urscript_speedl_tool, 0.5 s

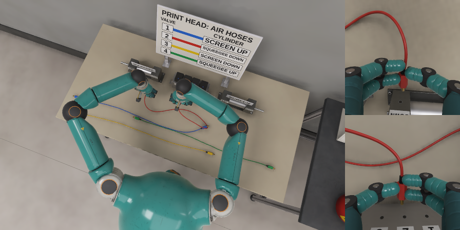R 35 1179 367, -4 100 0, -95 -4 30, 4, tips 0 -12 130, 12 8 131, -12 10 131. L -143 1175 418, 7 100 4, -93 5 35, 2, tips 0 12 131, 12 -5 130, -12 -10 132. Base. Camera 1238, -1 97 25, 100 1 0

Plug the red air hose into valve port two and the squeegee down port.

speedl(in_tool([-0.045, 0.004, 0.043, 0.01, -0.01, -0.02]), a=5) # right
rq_move(255) # right
set_thumb([0.000, 0.000, 0.000]) # right
set_index([0.000, 0.000, 0.000]) # right
set_middle([0.000, 0.000, 0.000]) # right
speedl(in_tool([-0.044, 0.000, 0.049, 0.00, -0.01, 0.11]), a=5) # left
rq_move(255) # left
set_thumb([0.000, 0.000, 0.000]) # left
set_index([0.000, 0.000, 0.000]) # left
set_middle([0.000, 0.000, 0.000]) # left
set_base([0.000, 0.000, 0.000])
